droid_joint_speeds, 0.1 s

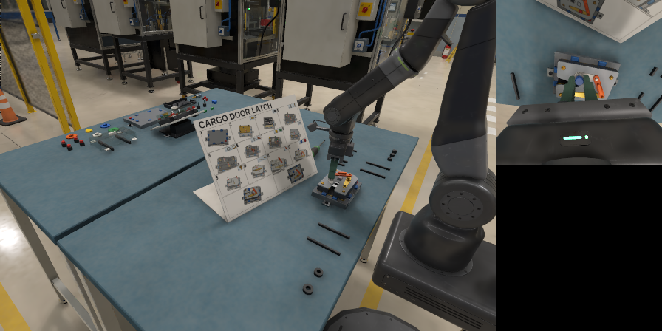R joints 4 23 115 0 41 -17, 381 -86 75, 0 0 -100, 24 -97 0, 16. Torso joints 487. Base. Camera 174 696 553, 49 -71 -52, -82 -58 2

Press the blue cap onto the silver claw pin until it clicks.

[-0.01, 0.06, 0.01, 0.00, -0.07, 0.01, 1.00, 0.000, 0.000, 0.000, 0.00]
